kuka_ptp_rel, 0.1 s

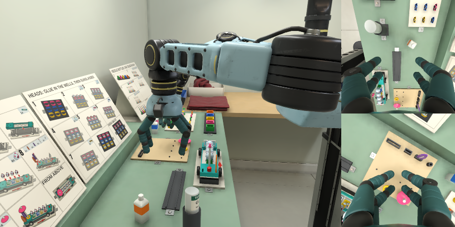R joints 110 42 -122 103 -87 54 -63, 527 -154 119, 24 15 -96, 52 -86 0, 14, tips 18 -15 131, 19 15 131, -19 15 131, -19 -15 131. L joints 104 61 -98 109 -82 92 48, 453 258 202, 0 0 -100, 100 2 0, 69, tips 19 43 131, 19 -43 131, -19 -43 131, -19 43 131. Torso joints 667. Base. Camera 345 814 450, 16 -95 -28, -99 -16 -1

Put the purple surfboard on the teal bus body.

R: PTP_REL {A1 -1.13, A2 -0.46, A3 1.09, A4 -2.66, A5 2.06, A6 0.74, A7 -6.74}
R: GRIP(13.4)
L: GRIP(69.5)
